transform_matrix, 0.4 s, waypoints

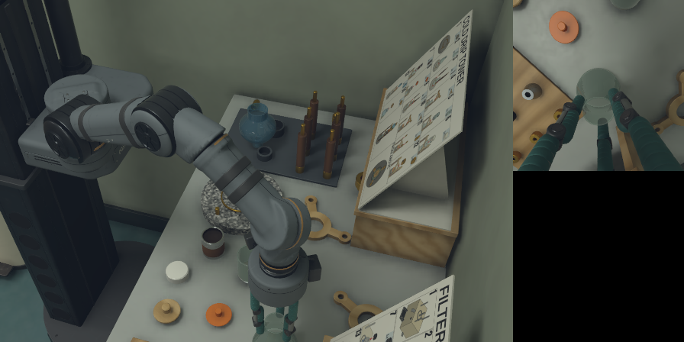R 588 -283 854, 0 0 -100, 0 100 0, 43. Camera 726 -842 1852, -21 67 -72, 95 30 0
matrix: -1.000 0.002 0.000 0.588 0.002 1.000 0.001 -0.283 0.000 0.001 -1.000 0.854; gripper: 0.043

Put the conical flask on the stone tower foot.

matrix: -1.000 0.001 0.001 0.578 0.001 1.000 0.001 -0.260 -0.001 0.001 -1.000 0.912; gripper: 0.038
